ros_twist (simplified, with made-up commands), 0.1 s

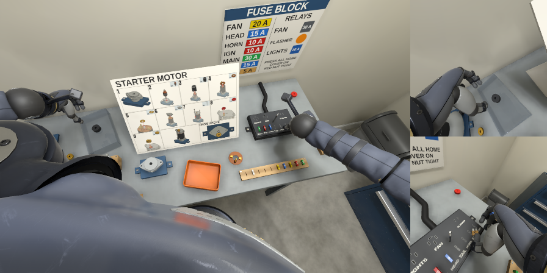R 603 -148 58, 21 21 -96, 77 -63 3, 16, tips 17 25 106, 17 69 108, 6 43 74, -10 40 66, -22 39 60. L 278 573 160, 0 0 -100, -75 -66 0, 44, tips 15 -17 124, 23 -77 125, 6 -76 125, -10 -40 66, -21 -39 60. Base. Head 23 63. Camera 108 25 708, 42 18 -89, 39 -92 0

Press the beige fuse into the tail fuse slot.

right_twist: {linear: {x: 0.000, y: 0.000, z: -0.008}, angular: {x: 0.11, y: -0.12, z: -0.74}}
right_gripper: {position: 0.017}
right_thumb: {thumb_x: 0.000, thumb_y: 0.000, thumb_z: 0.000}
right_index: {index_x: 0.000, index_y: 0.000, index_z: 0.000}
right_middle: {middle_x: 0.000, middle_y: 0.000, middle_z: 0.000}
right_ring: {ring_x: 0.000, ring_y: 0.000, ring_z: 0.000}
right_little: {little_x: 0.000, little_y: 0.000, little_z: 0.000}
left_twist: {linear: {x: 0.000, y: 0.000, z: 0.000}, angular: {x: 0.00, y: 0.00, z: 0.00}}
left_gripper: {position: 0.044}
left_thumb: {thumb_x: 0.000, thumb_y: 0.000, thumb_z: 0.000}
left_index: {index_x: 0.000, index_y: 0.000, index_z: 0.000}
left_middle: {middle_x: 0.000, middle_y: 0.000, middle_z: 0.000}
left_ring: {ring_x: 0.000, ring_y: 0.000, ring_z: 0.000}
left_little: {little_x: 0.000, little_y: 0.000, little_z: 0.000}
cmd_vel: {linear: {x: 0.000, y: 0.000}, angular: {z: 0.00}}
head: {pan: 0.00, tilt: 0.00}
